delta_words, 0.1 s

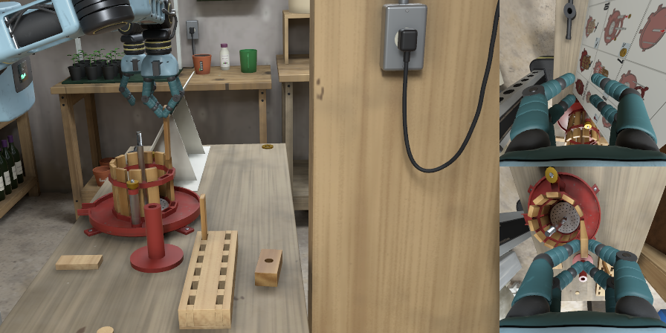R -210 319 1325, 0 100 0, 100 0 -2, 4, tips 19 -8 130, 19 12 131, -19 6 130, -19 -5 130. L -336 366 1671, 0 100 0, 99 0 17, 21, tips 18 19 131, 19 -18 131, -19 -19 131, -19 19 131. Base. Camera 596, -1 33 94, 100 3 0

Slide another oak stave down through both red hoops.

R down 5 tipaway 0 close 4t500513494i500479489m500482490r500518489 L right 0 tipaway 0 open 1t500500500i500500500m500500500r500501500 B500500500
